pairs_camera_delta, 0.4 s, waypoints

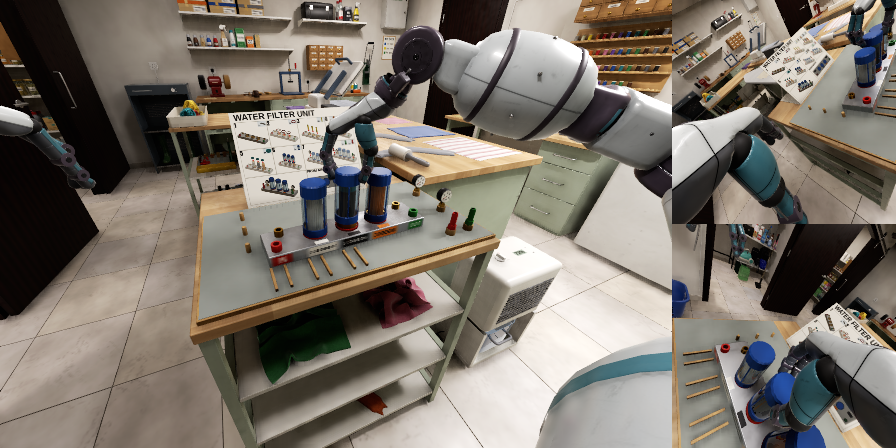R 28 -116 582, 0 85 52, -89 -24 39, 50, tips 22 23 153, 34 93 155, 9 94 154. L -445 -39 379, 1 85 53, -14 53 -84, 119, tips 21 14 152, 30 -130 154, 6 -130 154. Camera 390, 0 -85 -52

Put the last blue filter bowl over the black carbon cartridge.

R: position x=+0 y=+5 z=+4 rotation rx=+0.0 ry=+5.5 rz=+3.4 grip=-15 thumb thumb_x=+3 thumb_y=+26 thumb_z=-5 index index_x=-1 index_y=-14 index_z=-3 middle middle_x=+0 middle_y=-13 middle_z=-4
